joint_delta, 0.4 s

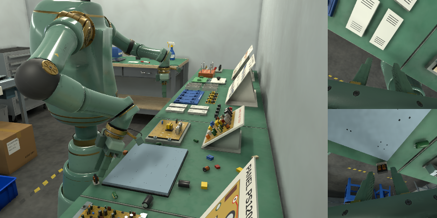R joints -13 77 -31 130 91 -106 61, 130 -388 849, -41 -17 -90, 39 -92 0, 36. L joints 45 60 -60 119 95 -106 86, 372 289 907, 1 0 -100, 0 -100 0, 44. Torso joints 388. Base. Camera 297 -1138 1306, 5 95 -32, 100 -5 0

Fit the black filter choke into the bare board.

R431557520527404642472504
